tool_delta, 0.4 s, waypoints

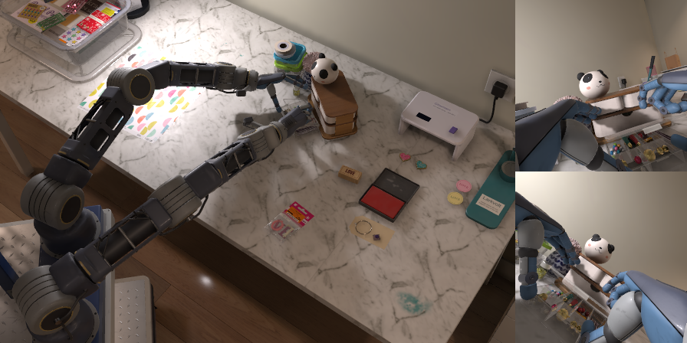R 51 1423 1249, 37 73 57, 71 -62 33, 34, tips 13 8 93, 13 71 93, 5 37 62, -9 34 56. L 24 1416 1327, 65 62 -44, -76 49 -43, 81, tips 12 12 102, 18 -90 104, 3 -92 105, -11 -91 101. Camera 1465, -4 80 60, 100 6 0

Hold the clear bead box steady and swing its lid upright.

R498491501500500500501t500500500m500500500r500500500 L501498501500500500500t500499500i500499500m500500500r500500500
